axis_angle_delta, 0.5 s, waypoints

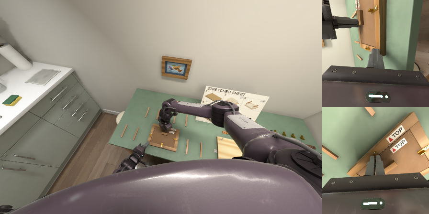R 462 -100 36, 0 0 -100, -89 -46 0, 2. L 364 44 34, 68 -55 -49, -38 31 -87, 0. Base. Camera 126 -12 826, 56 -10 -82, -17 -99 0

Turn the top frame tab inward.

right position: -0.8 -0.7 0.0; rotation: -0.01 0.00 1.00 38.9; gripper: 1.8
left position: 0.0 0.0 -0.1; rotation: 0.73 0.69 0.03 0.2; gripper: 0.0
base: 0.0 0.0 0.0
